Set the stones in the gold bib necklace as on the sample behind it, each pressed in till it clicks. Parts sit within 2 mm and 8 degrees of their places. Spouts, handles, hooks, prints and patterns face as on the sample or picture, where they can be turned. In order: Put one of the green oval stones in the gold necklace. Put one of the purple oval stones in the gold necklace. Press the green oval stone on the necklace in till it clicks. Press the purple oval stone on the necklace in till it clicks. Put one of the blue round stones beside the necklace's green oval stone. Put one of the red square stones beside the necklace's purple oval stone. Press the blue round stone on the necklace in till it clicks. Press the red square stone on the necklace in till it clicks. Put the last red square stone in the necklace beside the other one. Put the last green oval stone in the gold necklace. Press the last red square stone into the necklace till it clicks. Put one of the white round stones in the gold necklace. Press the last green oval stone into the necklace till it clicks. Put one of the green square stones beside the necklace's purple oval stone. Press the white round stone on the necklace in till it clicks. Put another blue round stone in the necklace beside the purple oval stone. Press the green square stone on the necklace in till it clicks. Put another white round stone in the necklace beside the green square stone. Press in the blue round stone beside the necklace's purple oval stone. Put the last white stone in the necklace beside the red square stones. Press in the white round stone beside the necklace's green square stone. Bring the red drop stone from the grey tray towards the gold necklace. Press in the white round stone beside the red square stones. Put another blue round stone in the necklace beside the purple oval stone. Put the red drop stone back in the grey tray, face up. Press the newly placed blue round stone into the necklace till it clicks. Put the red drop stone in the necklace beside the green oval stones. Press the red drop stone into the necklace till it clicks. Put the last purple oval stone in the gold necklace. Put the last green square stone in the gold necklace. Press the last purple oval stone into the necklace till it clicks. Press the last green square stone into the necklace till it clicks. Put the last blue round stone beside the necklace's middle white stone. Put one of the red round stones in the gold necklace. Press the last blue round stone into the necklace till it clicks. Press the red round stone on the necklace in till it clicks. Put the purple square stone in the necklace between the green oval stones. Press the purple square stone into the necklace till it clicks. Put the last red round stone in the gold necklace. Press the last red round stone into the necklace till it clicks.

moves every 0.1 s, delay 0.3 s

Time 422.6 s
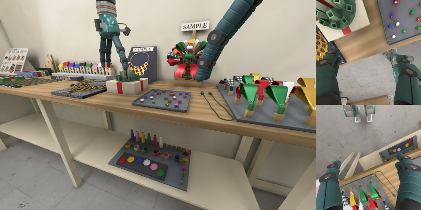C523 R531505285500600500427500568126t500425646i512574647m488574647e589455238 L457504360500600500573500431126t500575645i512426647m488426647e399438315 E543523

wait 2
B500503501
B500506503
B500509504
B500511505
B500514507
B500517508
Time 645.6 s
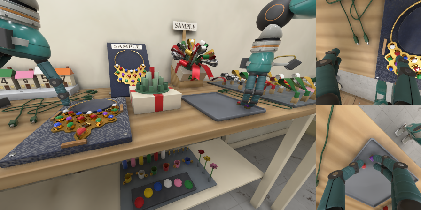C523 R575533338500600500450500413022t500480645i512519647m488519646e622459283 L422519310475596492592526529126t500575646i512426647m488426647e392446257 E484523

R500500499
hold
hold
hold
R501502501500505500500
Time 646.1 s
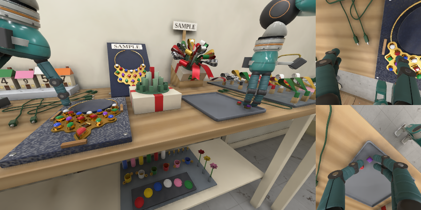C523 R575532336500600500450500413022t500480645i512519647m488519646e623458281 L422519310475596492592526529126t500575646i512426647m488426647e392446257 E484523

R501505501500510500500
R501507500
R500507500500502500500
R500506500
R500505500
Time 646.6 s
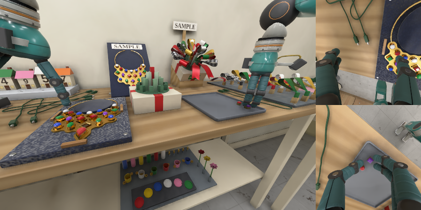C523 R575533337500600500444500417022t500480645i512519647m488519646e623458281 L422519310475596492592526529126t500575646i512426647m488426647e392446257 E484523

hold
hold
R500501500t500504500i500496500m500497500 L500503501
R501500500m500496500 L500505502
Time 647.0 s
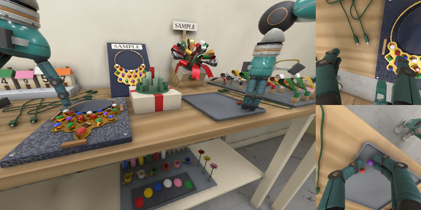C523 R575536337500600500443500418022t500480645i512519646m488519646e623459282 L422519310475596492592526529126t500575646i512426647m488426647e392446257 E484523

Rt500504500i500496500 L500507502
R500501500t500504500i500496500m500496500 L500508501
Rt500504500i500496500m500496500 L500508500
Rt500504500i500496500m500496500 L500508500
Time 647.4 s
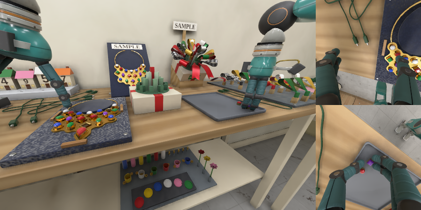C523 R576536337500600500443500418016t500483645i512516646m488517646e623459282 L422520310475596492592526529126t500575646i512426647m488426647e392447258 E484523

Rt500504500i500496500m500496500 L500507500
Rt500502500i500496500m500495500 L500505500t500500499
Rt500499500i500495500m500501500
R500501500t500502499i500499499m500499499
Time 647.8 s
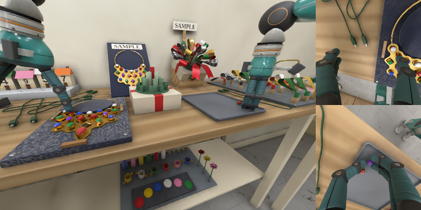C523 R576536337500600500443500418008t500487645i512512646m488513646e623459282 L422523310475597492592526529126t500575646i512426647m488426647e392449258 E484523

Rt500503499m500499499
Rt500504499m500498499
R500499500 L499504499
R500492500 L498513499
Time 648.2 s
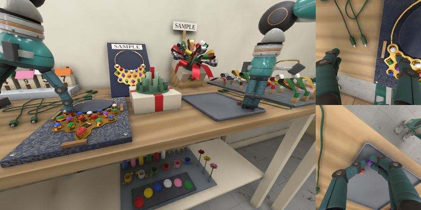C523 R575536337500600500443500418007t500486646i512509647m488512647e623459282 L422524310476597493592525530126t500575645i512426647m488426647e392449258 E484523

R496483500500499500500 L496523499499500501500t500500501
R482480496500496500500 L496522498
R466482492500493500500
R454489491500491500500 L498511499
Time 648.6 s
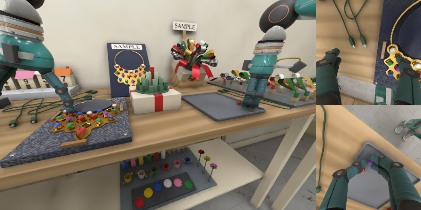C523 R575533336500600500443500418007t500488645i512511646m488512646e623459282 L422525311477597494593523530126t500575645i512426647m488426647e391450258 E484523

R450496490500489500500e482508522 L500501498t500499501
R449499488499489500500 L501487496
R448498487500488500500 L500475492
R448498486500488501500 L496472486
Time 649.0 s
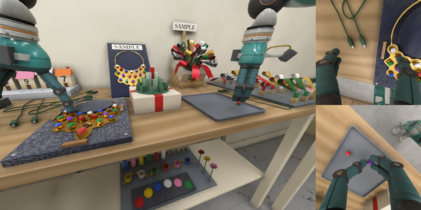C523 R560527332500600500453500412007t500488645i512511646m488512646e620459286 L422525311481598495593520530126t500576645i512426647m488426647e389451256 E484523

R448500486500487501500 L492480478
R448501486500487500500 L489490471
R448501486500486500500e460508524 L487496467e482491475
R448501486499486500500e457506522 L489499470
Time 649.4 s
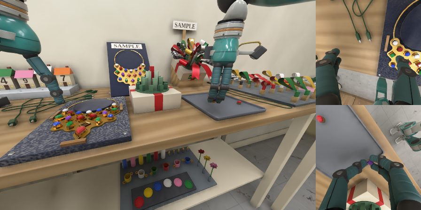C523 R540526327500600500467500406007t500488645i512511646m488512646e609464296 L421516307476597493592525529126t500575646i512426647m488426647e389446254 E484523

R448500487500486500500 L491499476
R449500487500486500500 L494501483
R449501486500486501500 L496502490
R448501486500487501500 L498501495
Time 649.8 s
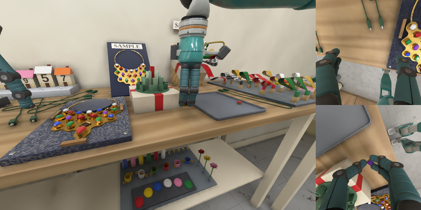C523 R515526320500600500490500401007t500488645i512511646m488512646e591468307 L416513293475597493592526529126t500575646i512426647m488426647e382442244 E484523

R449501486500487500500
R449500486500487500500 L500500500
R449500486500488501500
R450501487500488501500e450497497
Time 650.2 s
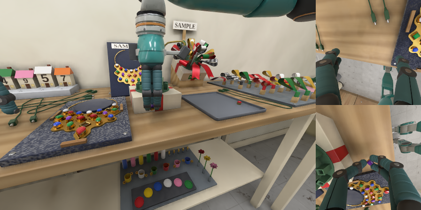C523 R492526314500600500511500401007t500488645i512511646m488512646e570471313 L415514288475597492592526529126t500575646i512426647m488426647e379442240 E484523

R452501487500489500500
R459501489500491500500
R468502491500492501500
R479503494500493501500
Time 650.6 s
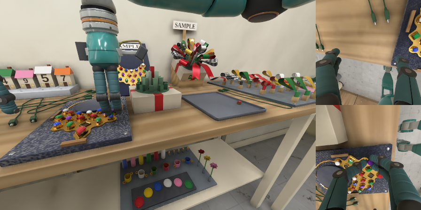C523 R470526308500600500529500404007t500488645i512511646m488512646e547472313 L415514288475597492592526529126t500575646i512426647m488426647e379442240 E484523

R488503497501495501500
R495502499
R499502500
hold
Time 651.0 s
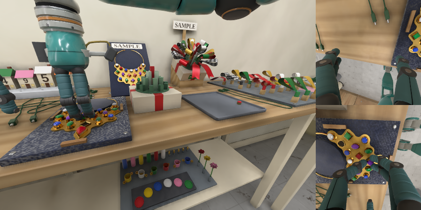C523 R458527304500600500540500408007t500488645i512511646m488512646e533471310 L415514289475597492592526529126t500575646i512426647m488426647e379442240 E484523

hold
hold
R500503500
R500506501499501499500
R500507500
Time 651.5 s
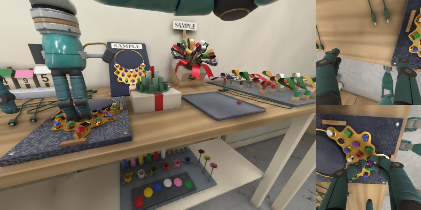C523 R457528304499600500541501409007t500488645i512511646m488512646e532472309 L415514288475597492592526529126t500575646i512426647m488426647e379442240 E484523

R500506500
R500505500
R500504500
hold
